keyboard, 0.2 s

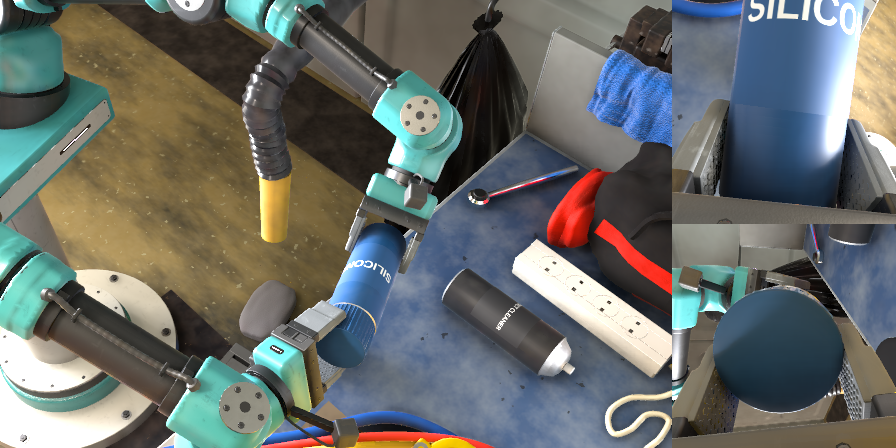R 4 785 460, 64 15 75, 11 95 -29, 65. L 70 823 618, -37 64 -67, -92 -16 35, 67. Camera 1762, 1 78 63, 100 -1 0

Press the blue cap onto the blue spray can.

R> d4 f3 w12 x10 L> x10
